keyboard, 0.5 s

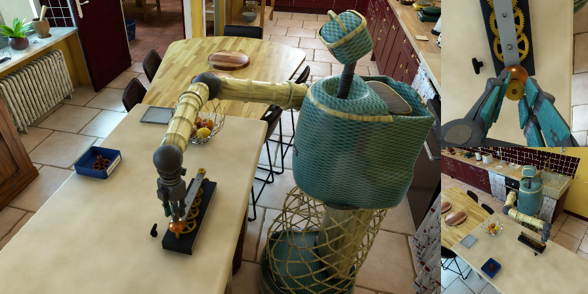R -156 841 735, 0 100 -1, 76 0 -65, 25. Base. Camera 1037, 0 61 79, 100 0 0

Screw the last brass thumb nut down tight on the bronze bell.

> a1 f17 x25
